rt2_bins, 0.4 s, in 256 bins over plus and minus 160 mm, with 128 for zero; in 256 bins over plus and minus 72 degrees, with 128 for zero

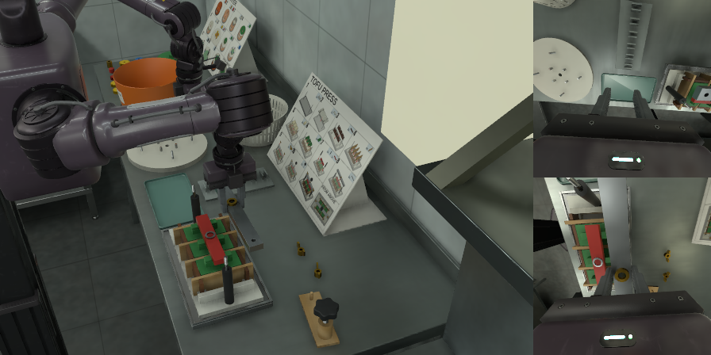R 407 -57 183, 1 0 -100, 100 2 1, 32. L 409 280 231, -1 -1 -100, 0 -100 1, 40. Base. Camera 124 -1076 1008, 28 77 -58, 94 -35 -2

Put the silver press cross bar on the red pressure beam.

0 85 125 138 128 128 125 211 128 128 128 128 128 128 162 128 128 128
